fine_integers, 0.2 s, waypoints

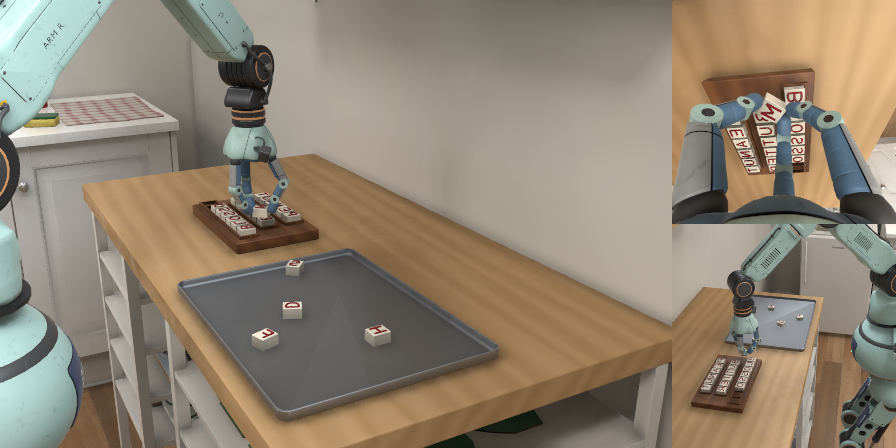R 464 273 958, -1 -1 -100, -82 57 0, 21, tips 0 -35 147, 10 5 147, -9 5 147. Base. Camera 1 -952 1377, 43 84 -33, 89 -46 -1
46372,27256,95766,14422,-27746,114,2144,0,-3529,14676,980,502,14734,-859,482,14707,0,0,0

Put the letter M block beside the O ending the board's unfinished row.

45166,33702,95766,17974,-25703,2,686,0,-2967,14528,678,-19,14497,-686,230,14579,-19,-18,2
